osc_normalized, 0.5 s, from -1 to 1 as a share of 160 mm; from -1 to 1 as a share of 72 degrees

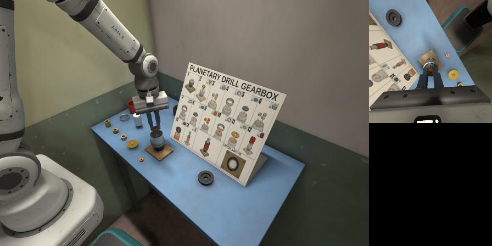R 440 -99 138, -6 -8 -99, -75 66 -1, 13. Base. Camera 35 -482 593, 66 42 -63, 51 -86 -3

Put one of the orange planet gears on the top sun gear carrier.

[-0.018, -0.013, -0.103, 0.000, 0.000, 0.000, 0.84, 0.000, 0.000, 0.000]
